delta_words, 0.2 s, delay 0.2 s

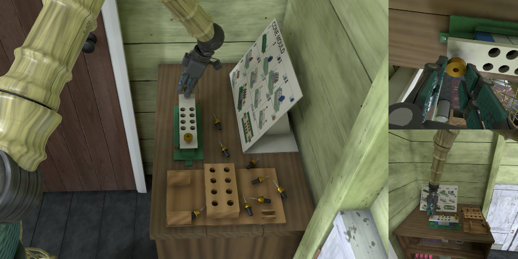R -30 908 1028, -36 93 5, -15 0 -99, 29. Base. Camera 1852, 0 74 67, 100 0 0

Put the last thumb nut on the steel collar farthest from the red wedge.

R left 2 down 5 away 1 close 10 B500500500
